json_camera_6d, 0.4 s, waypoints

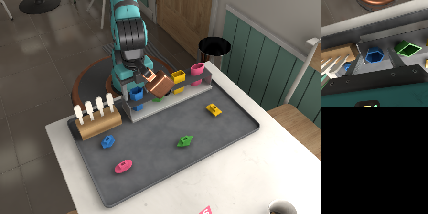R -81 -50 969, 1 68 73, 87 -37 33, 69. Camera 770, -2 -68 -73
{"arm": {"position": [-0.081, -0.050, 0.969], "rotation": [-0.493, -0.635, 0.595, 0.870, -0.368, 0.328], "gripper": 0.069}}

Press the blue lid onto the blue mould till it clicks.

{"arm": {"position": [-0.092, -0.083, 0.909], "rotation": [-0.560, -0.602, 0.569, 0.829, -0.416, 0.375], "gripper": 0.069}}
